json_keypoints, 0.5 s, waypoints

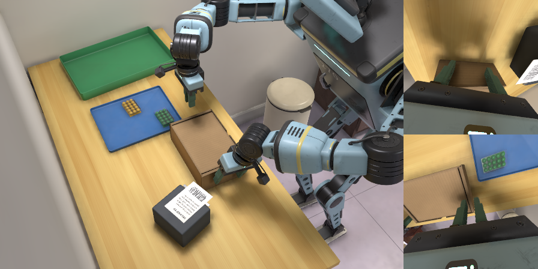R 594 -136 141, 0 2 -100, -2 -100 -2, 16. L 594 117 47, 20 -25 -95, 98 -1 21, 68. Base. Camera 993 749 1086, -29 -59 -75, -89 45 -1
{"right": {"points": [594.0, -138.8, 261.2, 594.2, -118.1, 141.6, 593.3, -154.5, 140.8]}, "left": {"points": [569.7, 147.1, 160.1, 637.1, 116.0, 56.0, 550.9, 117.1, 37.2]}, "base": [0.0, 0.0, 0.000]}

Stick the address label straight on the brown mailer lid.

{"right": {"points": [594.0, -138.8, 261.3, 594.1, -119.2, 141.5, 593.2, -155.7, 141.1]}, "left": {"points": [567.2, 160.9, 172.2, 638.2, 130.4, 70.4, 552.7, 130.3, 49.0]}}
